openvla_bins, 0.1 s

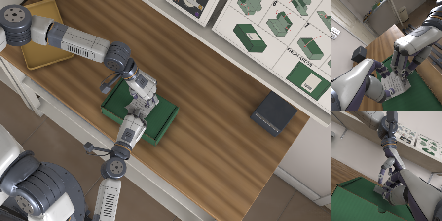R -110 8 1508, 14 -46 87, 41 -78 -48, 0, tips 14 42 124, 23 54 124, 6 53 126, -10 43 56, -22 42 51. L -83 -37 1511, -8 33 94, -86 -50 10, 36, tips 15 -21 124, 23 -72 125, 6 -73 126, -10 -40 66, -21 -39 60. Base. Camera 2385, 7 -34 -94

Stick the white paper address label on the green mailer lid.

128 128 128 128 128 128 0 128 128 128 128 128 128 128 128 128 128 128 128 128 128 128 127 131 134 128 128 128 96 128 128 128 128 128 128 128 128 128 128 128 128 128 128 128 128 128 128
